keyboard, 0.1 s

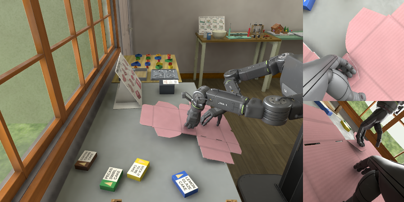R 321 690 982, -29 96 1, -91 -28 -30, 81, tips 13 -10 103, 18 89 104, 4 90 105, -11 90 102, -24 88 86. L 178 617 929, -8 63 77, 20 -75 63, 44, tips 13 -11 104, 17 -67 105, 4 -67 105, -10 -68 102, -23 -70 92. Base. Camera 706, -1 48 88, 100 2 0

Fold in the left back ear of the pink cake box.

R> r1 l3 x8 L> d1 r8 s27 i7 j1
